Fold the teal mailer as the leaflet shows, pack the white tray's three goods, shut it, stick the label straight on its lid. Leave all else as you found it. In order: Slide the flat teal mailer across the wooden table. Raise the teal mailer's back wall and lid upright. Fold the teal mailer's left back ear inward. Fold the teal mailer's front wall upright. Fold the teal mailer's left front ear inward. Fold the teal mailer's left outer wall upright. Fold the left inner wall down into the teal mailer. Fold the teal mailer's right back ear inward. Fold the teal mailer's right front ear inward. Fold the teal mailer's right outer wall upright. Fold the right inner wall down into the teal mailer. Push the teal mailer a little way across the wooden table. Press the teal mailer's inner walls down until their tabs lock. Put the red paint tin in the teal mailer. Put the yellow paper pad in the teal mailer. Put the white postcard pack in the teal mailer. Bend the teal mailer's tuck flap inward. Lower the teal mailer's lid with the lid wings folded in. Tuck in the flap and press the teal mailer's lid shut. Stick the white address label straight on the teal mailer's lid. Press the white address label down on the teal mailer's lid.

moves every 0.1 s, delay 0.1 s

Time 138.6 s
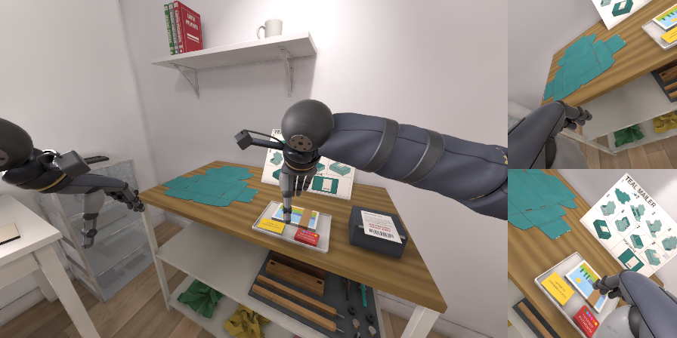C521 R520557338500600500520500598096t515488623i521606624m504606625r487607622l472604602e588529286 L424561326500600500480500402096t515512623i521394624m504394625r487393622l472396602e365553258 E512520

hold
E509503
E533509
E566518
E600527
E624534
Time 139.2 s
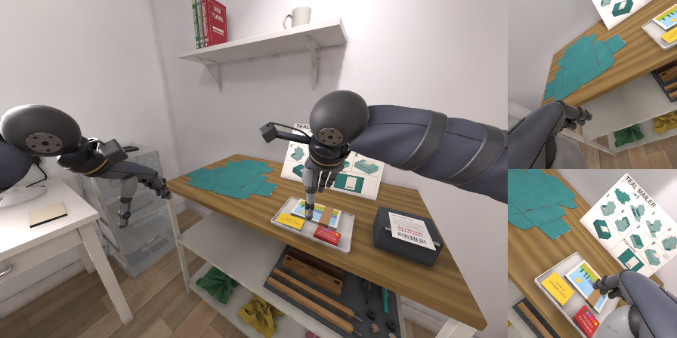C523 R538555334500600500536500593096t515488623i521606624m504606625r487607622l472604602e597528271 L441560337500600500464500407096t515512623i521394624m504394625r487393622l472396602e372552280 E521523

E635538
E631537
E611531
E579522
hold
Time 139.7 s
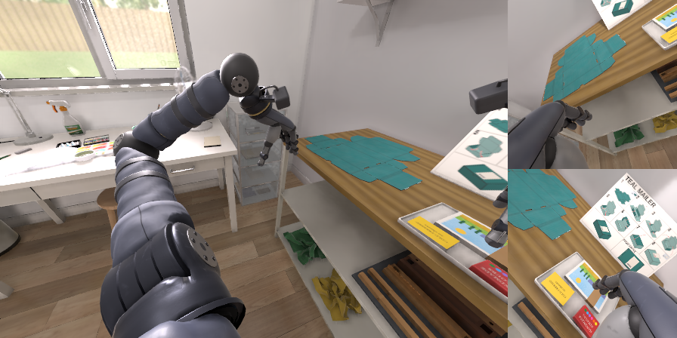C534 R596551288500600500586500552096t515488623i521606624m504606625r487607622l472604602e604523202 L522555350500600500414500448096t515512623i521394624m504394625r487393622l472396602e432548347 E559533

hold
hold
hold
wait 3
E495501
E477504
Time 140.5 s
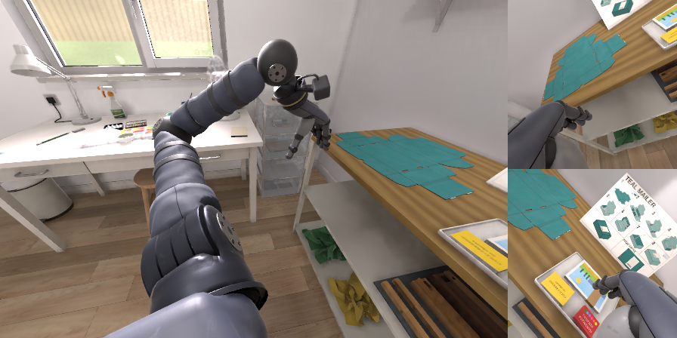C536 R602550277500600500591500542096t515488623i521606624m504606625r487607622l472604602e601523191 L535555347500600500409500458096t515512623i521394624m504394625r487393622l472396602e445547354 E565535

E449510
E416516
E386522
E363526
E348529
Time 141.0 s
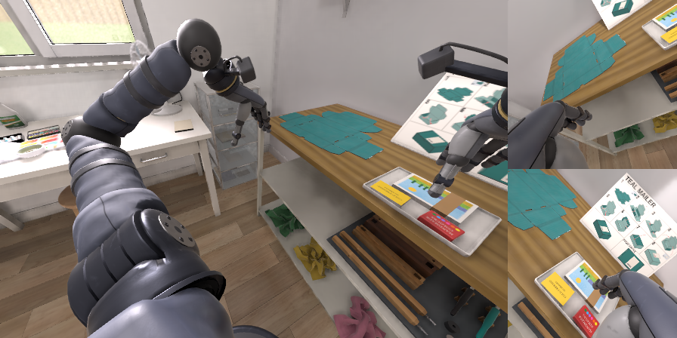C540 R576549312500600500569500572096t515488623i521606624m504606625r487607622l472604602e607521231 L489553352500600500431500428096t515512623i521394624m504394625r487393622l472396602e403545326 E544539

E343529
E349528
E365526
E390521
E421515
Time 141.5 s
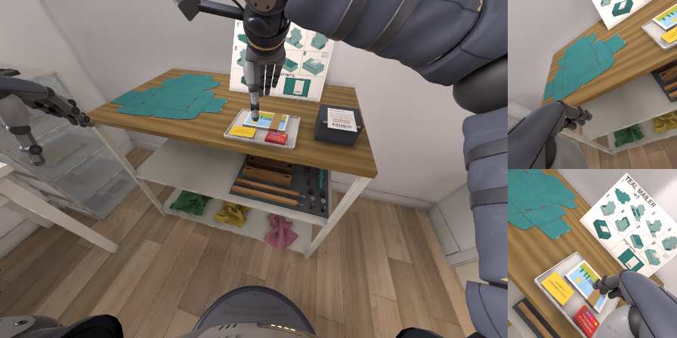C548 R493545343500600500497500600096t515488623i521606624m504606625r487607622l472604602e572518308 L403550309500600500503500400096t515512623i521394624m504394625r487393622l472396602e361542229 E498548

hold
hold
hold
hold
hold
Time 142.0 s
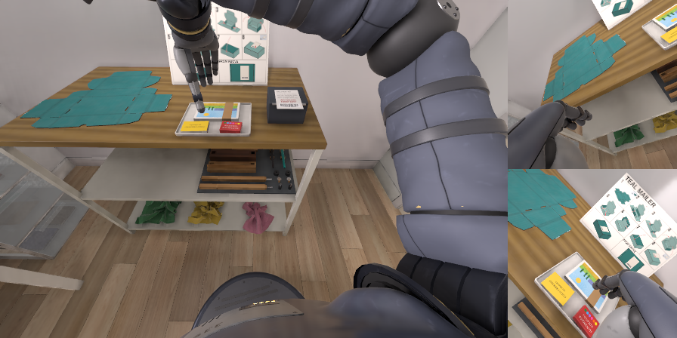C550 R469544340500600500476500597096t515488623i521606624m504606625r487607622l472604602e554517322 L388549287500600500524500403096t515512623i521394624m504394625r487393622l472396602e364541201 E486550

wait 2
R500499500 L500499500
R500497500 L500497500
R500493500e500493500 L500493500e500493500
R500488500e500487500 L500488500e499489501
R500484500e501483501 L501484500e499485501
R501480500e500480500 L501480500e500481501
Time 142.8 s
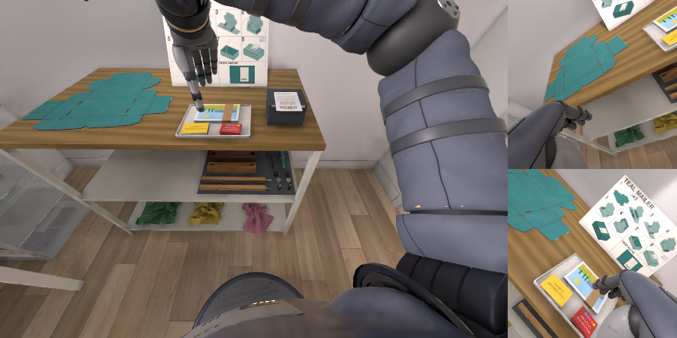C550 R469544340500600500476500597096t515488623i521606624m504606625r487607622l472604602e553517322 L388548287500600500524500403096t515512623i521394624m504394625r487393622l472396602e364541201 E486550

R501476500e500478499 L500476500e501475498
R500474499e499477499 L500474500e502471496
R500475499e499477499 L500474500e501473498
R500478500e500479500 L500478500e500478500
R500480501e500480500 L500480500e500480500
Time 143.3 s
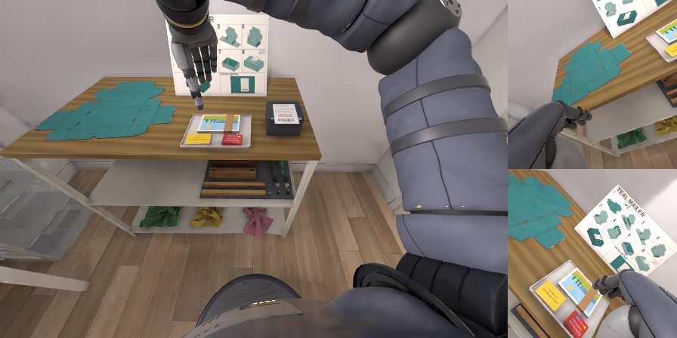C550 R469543340500600500476500597096t515488623i521606624m504606625r487607622l472604602e553516322 L388547288500600500524500403096t515512623i521394624m504394625r487393622l472396602e365538200 E486550

R500481500e500480500 L500481500e500482500
R500480500e500480500 L501480499e500480500
R500480500e500480500 L501480499e500481500
R501481500e500481500 L500481500e500481501
R501481500e500481500 L500482501e500482500
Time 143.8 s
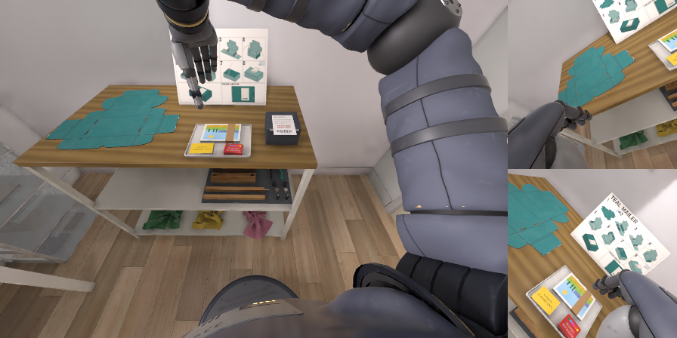C550 R469543340500600500476500597096t515488623i521606624m504606625r487607622l472604602e553516322 L388547287500600500524500403096t515512623i521394624m504394625r487393622l472396602e365538200 E486550

R500481500e500481500 L500481500e500481500
R500481500e500481500 L500480500e500481500
R500481499e500481500 L500481500e500481500
R500481500e500481500 L500481500e500481500
R500481500e500481500 L500481500e500481500
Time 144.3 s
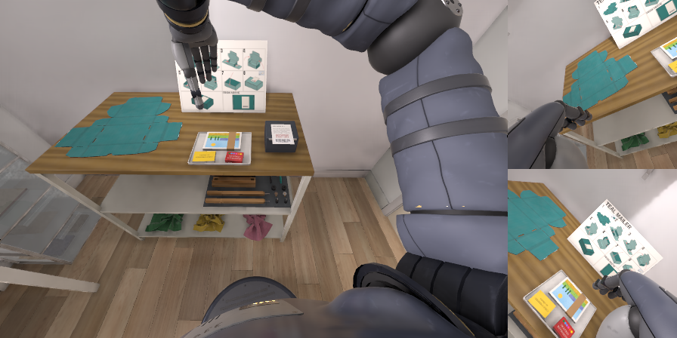C550 R469543340500600500476500597096t515488623i521606624m504606625r487607622l472604602e553516322 L388547288500600500524500403096t515512623i521394624m504394625r487393622l472396602e365538200 E486550

R500481500e500481500 L500481500e500482500
R500481500e500481501 L501481500e500482500
R500479500e500479500 L501479500e500479500
R501480500e500480500 L500480500e500481500
R501481500e500481500 L500481500e500482500
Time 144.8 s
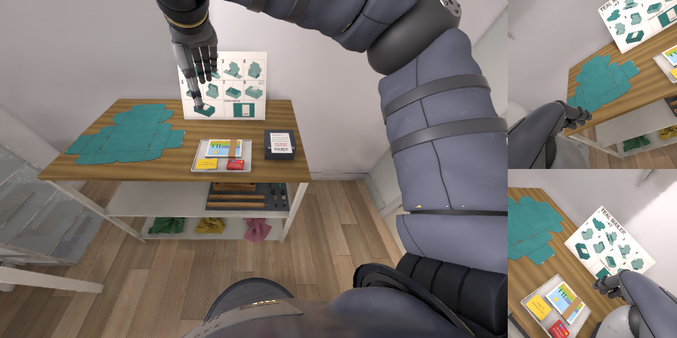C550 R469543340500600500476500597096t515488623i521606624m504606625r487607622l472604602e553516322 L388547287500600500524500403096t515512623i521394624m504394625r487393622l472396602e365538200 E486550

R500481500e500481500 L500481500e500482500
R500480500e500480500 L500480500e500480500
R500481500e500481501 L500480499e500481500
R500480500e500480501 L500480499e500480500
R500479500e500479500 L501480500e499480501
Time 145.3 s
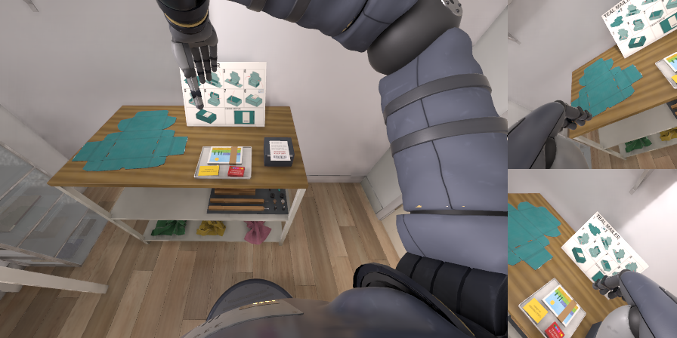C550 R469543340500600500476500597096t515488623i521606624m504606625r487607622l472604602e553516322 L388547287500600500524500403096t515512623i521394624m504394625r487393622l472396602e365538200 E486550

R500481499e501480500 L501481500e499483502
R501486500e501482501 L500485500e498488503
R501490500e501487501 L500490500e498492502
R500495500 L500495501e499496501
L500498500
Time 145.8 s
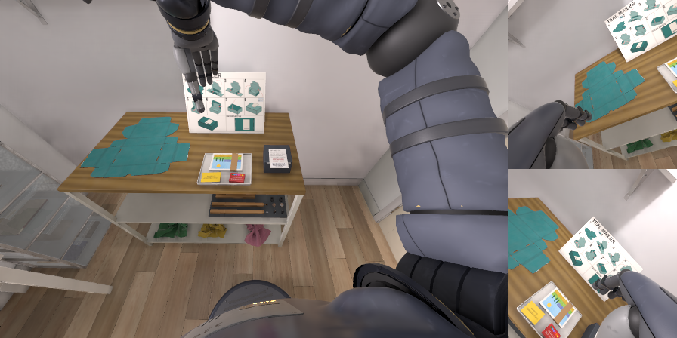C550 R469545340500600500476500597096t515488623i521606624m504606625r487607622l472604602e554517322 L388549287500600500524500403096t515512623i521394624m504394625r487393622l472396602e364541201 E486550

R500499500
hold
hold
hold
B500500502
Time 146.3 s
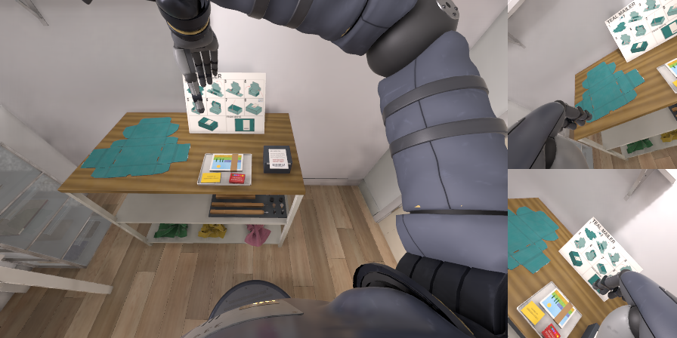C550 R469545340500600500476500597096t515488623i521606624m504606625r487607622l472604602e554517322 L388549287500600500524500403096t515512623i521394624m504394625r487393622l472396602e364541201 E486550

B500500507
B500500516
B500500525
B500500533
B500500540
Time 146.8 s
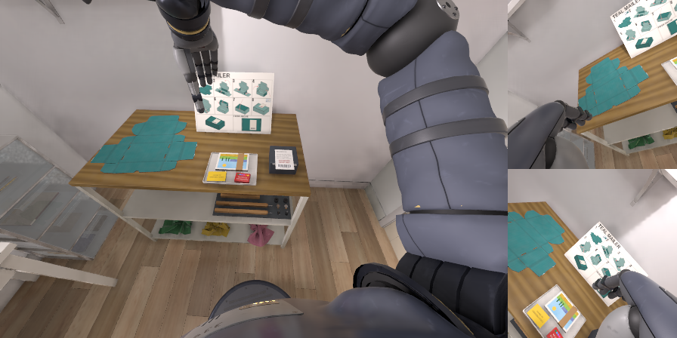C551 R469545340500600500476500597096t515488623i521606624m504606625r487607622l472604602e555517322 L388549287500600500524500403096t515512623i521394624m504394625r487393622l472396602e363541202 E486550

R499500499 L499500499 B500500547
B500500554
R499499500 B500500560
L500499499 B500500566
B500500570
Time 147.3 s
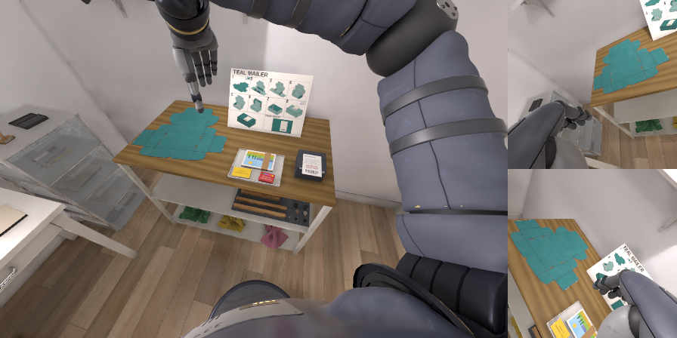C551 R469544340500600500476500597096t515488623i521606624m504606625r487607622l472604602e556517321 L388549287500600500524500403096t515512623i521394624m504394625r487393622l472396602e363542204 E486550

R500500499 B500500575
R500500499 L500500499 B500500578
B500500581
B500500583
L500499499 B500500584
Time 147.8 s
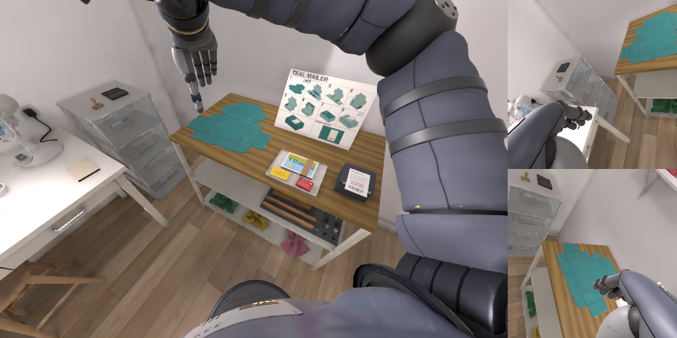C551 R469545340500600500476500597096t515488623i521606624m504606625r487607622l472604602e556517321 L388549287500600500524500403096t515512623i521394624m504394625r487393622l472396602e363542206 E486550

B500500584
B500500584
B500500583
B500500580
B500500577
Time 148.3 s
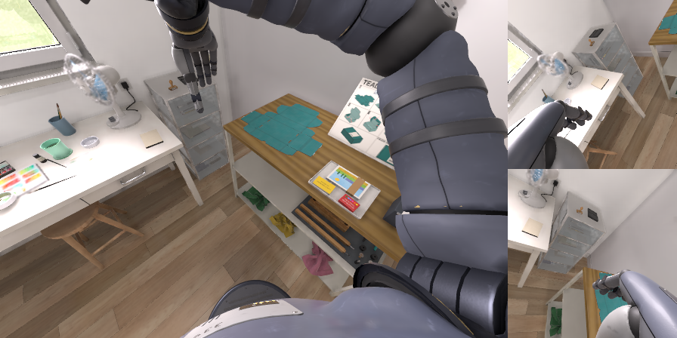C550 R469545340500600500476500597096t515488623i521606624m504606625r487607622l472604602e556517321 L387549287500600500524500403096t515512623i521394624m504394625r487393622l472396602e363543205 E486550

B500500573
B500500568
B500500563
L501500501 B500500557
B500500551
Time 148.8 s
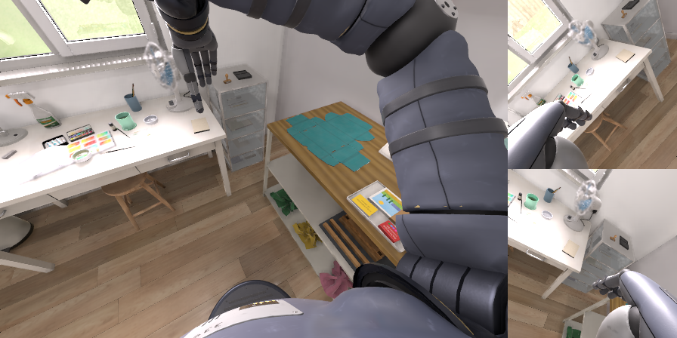C550 R469544340500600500476500597096t515488623i521606624m504606625r487607622l472604602e555517321 L387549287500600500524500403096t515512623i521394624m504394625r487393622l472396602e363543204 E486550

B500500543
B500500536
R502500500 B500500528
B500500520
L502499501 B500500512
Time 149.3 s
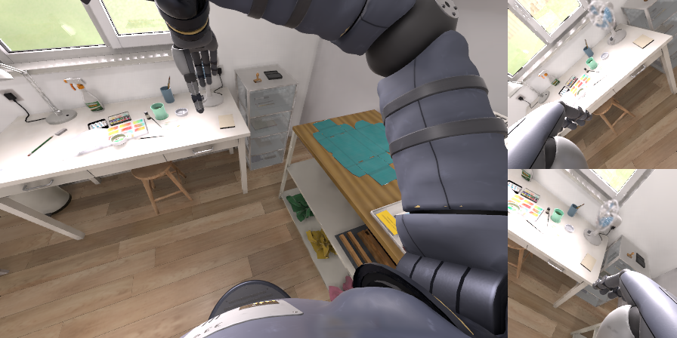C550 R469544340500600500476500597096t515488623i521606624m504606625r487607622l472604602e554517322 L388549287500600500524500403096t515512623i521394624m504394625r487393622l472396602e364542202 E486550

R502500501 B501500504
B505500500
R501500501 B512500499
L500501502 B520500500
B528500500
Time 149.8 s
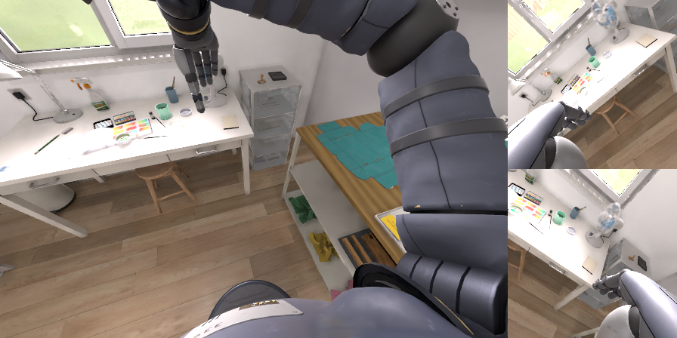C550 R469544340500600500476500597096t515488623i521606624m504606625r487607622l472604602e553517322 L388548287500600500524500403096t515512623i521394624m504394625r487393622l472396602e364541201 E486550

B535500500
B542500499
B548500500
B553500500
B558500500
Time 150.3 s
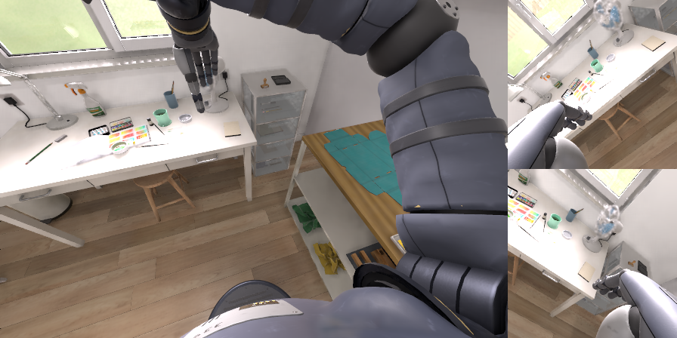C550 R469544340500600500476500597096t515488623i521606624m504606625r487607622l472604602e554517320 L388549287500600500524500403096t515512623i521394624m504394625r487393622l472396602e364541199 E486550

B563500500
B567500500
B569500500
B571500500
B572500500
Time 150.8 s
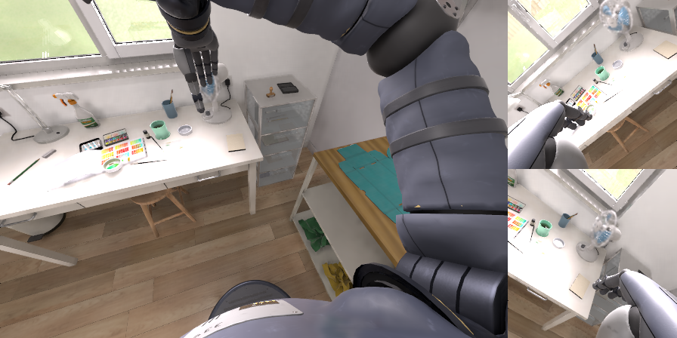C550 R469544340500600500476500597096t515488623i521606624m504606625r487607622l472604602e554517319 L388549287500600500524500403096t515512623i521394624m504394625r487393622l472396602e365541197 E486550

B573500499
B572500499
B571500500
B569500500
B566500500
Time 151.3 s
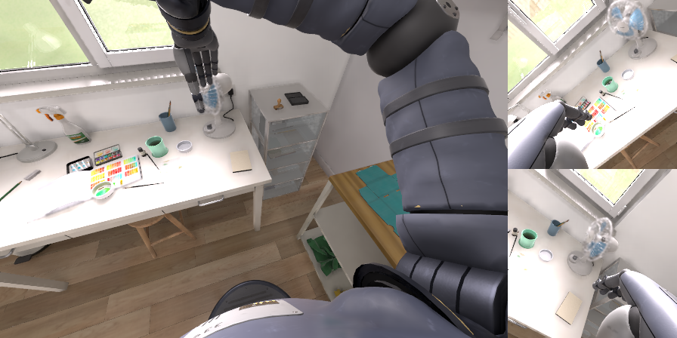C551 R469545340500600500476500597096t515488623i521606624m504606625r487607622l472604602e555517318 L388549287500600500524500403096t515512623i521394624m504394625r487393622l472396602e365541197 E486550

B561500500
B557500500
B552500500
B546500500
B539500500
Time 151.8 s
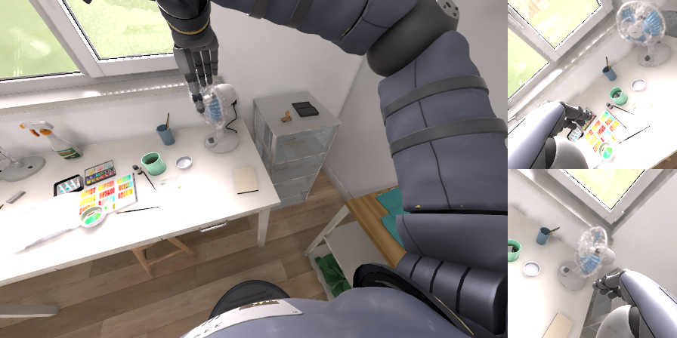C551 R469545340500600500476500597096t515488623i521606624m504606625r487607622l472604602e554517319 L388549287500600500524500403096t515512623i521394624m504394625r487393622l472396602e365541198 E486550

B533500500
B526500500
B518500500
B510500500
B503500499
